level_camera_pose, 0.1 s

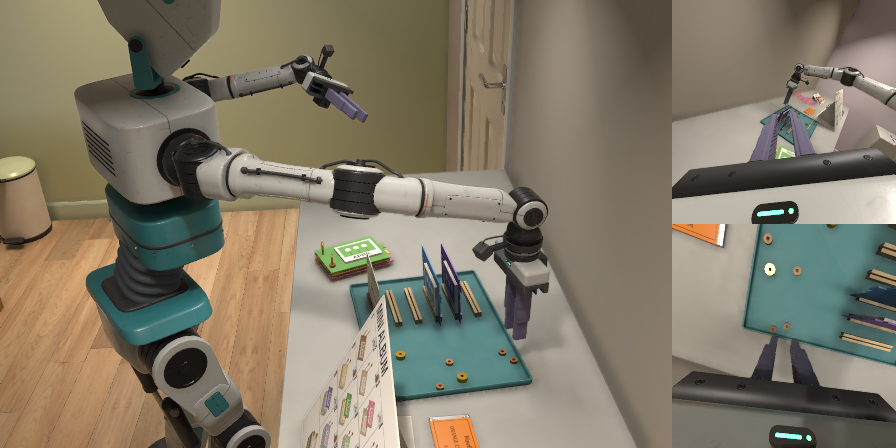R 293 876 1132, -1 100 1, -23 -1 97, 25. L 16 642 1693, 51 20 -84, -69 -48 -54, 22. Base. Camera 1761, -3 49 87, 100 6 0
R573719533499600501477499597025 L504660673551520416431452446022 B500500500

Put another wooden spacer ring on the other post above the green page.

R574724528500600500485500599025
